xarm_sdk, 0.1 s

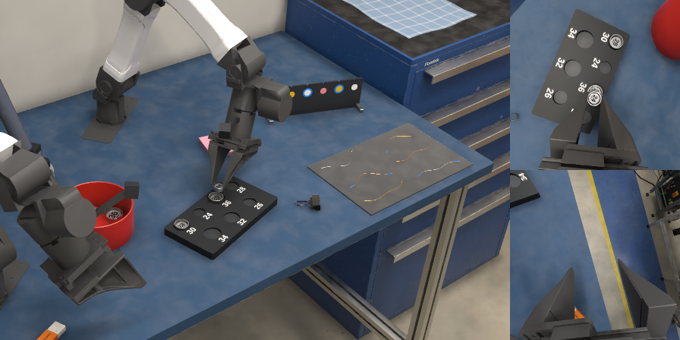R 324 -305 981, 55 10 -83, 67 -65 36, 75. L 376 72 907, -7 -44 -90, -99 17 0, 23. Camera 686 -1246 1931, -14 79 -59, 97 22 6
right.set_servo_cartesian([324.3, -304.8, 980.7, 156.6, -25.2, 56.3])
right.set_gripper_position(850)
left.set_servo_cartesian([375.5, 72.3, 907.0, -179.8, -26.4, -99.8])
left.set_gripper_position(260)

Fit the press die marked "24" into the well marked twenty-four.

right.set_servo_cartesian([324.0, -304.8, 980.7, 156.6, -25.2, 56.3])
left.set_servo_cartesian([361.5, 36.7, 907.9, -179.4, -23.4, -104.3])
left.set_gripper_position(219)
